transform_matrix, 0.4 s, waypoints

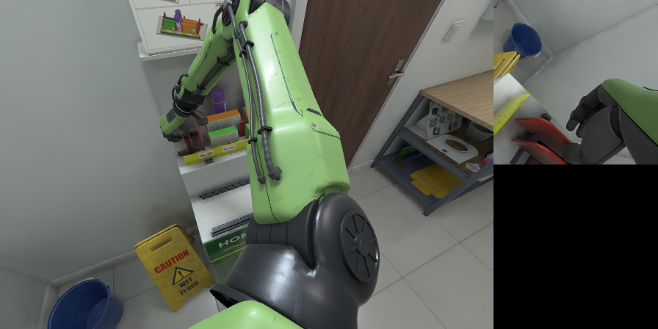R 568 -463 1061, 20 -41 -89, 68 71 -18, 19, tips 15 30 125, 24 64 125, 6 64 125, -10 40 66. Base. Head -62 48. Camera 87 -70 1539, 32 -59 -74, -88 -47 0
matrix: -0.706 0.679 0.203 0.568 0.567 0.713 -0.413 -0.463 -0.425 -0.177 -0.888 1.061; gripper: 0.019; thumb: 0.015 0.030 0.125; index: 0.024 0.064 0.125; middle: 0.006 0.064 0.125; ring: -0.010 0.040 0.066
base: 0.000 0.000 0.000
head: -1.081 0.837

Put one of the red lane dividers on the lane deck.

matrix: -0.706 0.677 0.207 0.569 0.567 0.716 -0.407 -0.463 -0.424 -0.170 -0.889 1.051; thumb: 0.015 0.030 0.124
head: -1.079 0.837
